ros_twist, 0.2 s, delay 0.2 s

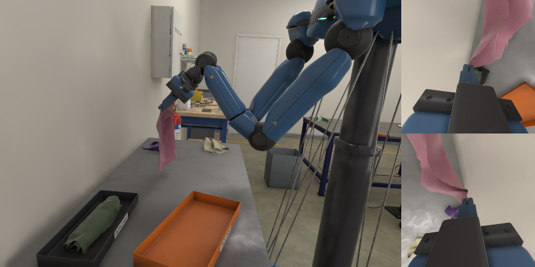R 624 -151 344, 67 -1 -74, 74 0 67, 2. L 623 45 325, 68 -4 -73, -74 -1 -68, 2. Base. Camera 417 973 469, 6 -97 -24, -100 -8 5

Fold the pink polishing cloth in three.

right_twist: {linear: {x: 0.002, y: -0.002, z: -0.003}, angular: {x: 0.00, y: 0.00, z: 0.00}}
right_gripper: {position: 0.000}
left_twist: {linear: {x: 0.002, y: 0.000, z: 0.007}, angular: {x: 0.00, y: 0.00, z: 0.00}}
left_gripper: {position: 0.005}
cmd_vel: {linear: {x: 0.000, y: 0.000}, angular: {z: 0.00}}
